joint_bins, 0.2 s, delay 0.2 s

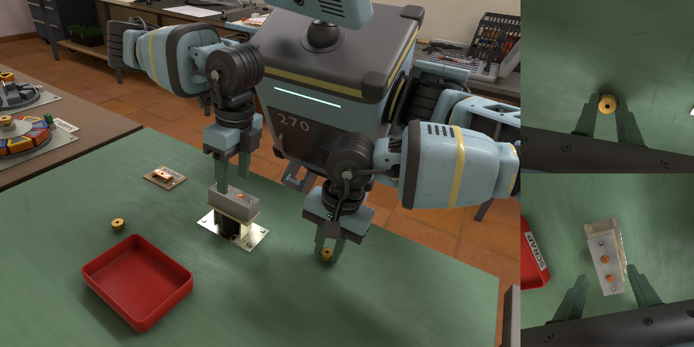R joints 134 15 -86 101 104 -94 -3, 441 -6 128, 2 1 -100, -100 1 -2, 54. L joints 138 48 -108 128 96 -79 76, 404 192 23, 0 0 -100, -2 -100 0, 24. Torso joints 362. Base. Camera 855 302 502, -70 -42 -57, -55 83 6

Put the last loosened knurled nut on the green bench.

123 127 124 131 121 132 129 126 126 128 127 128 125 129 129 38 128 128 128 128
